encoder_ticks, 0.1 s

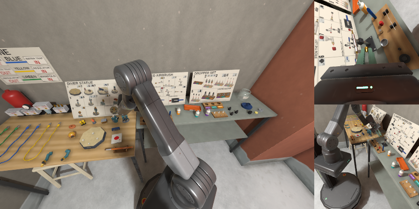R joints -80 54 85 -53 70 9, 352 470 95, 71 -33 -62, -70 -37 -61, 10. Torso joints 433. Base. Head 36 42. Camera -103 53 681, 60 44 -67, 59 -80 0
1137,2662,3016,1440,2844,2146,10,433,0,0,2048,2463,2529

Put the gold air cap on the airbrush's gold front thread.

1141,2708,2906,1500,2941,1923,6,433,0,0,2048,2462,2529
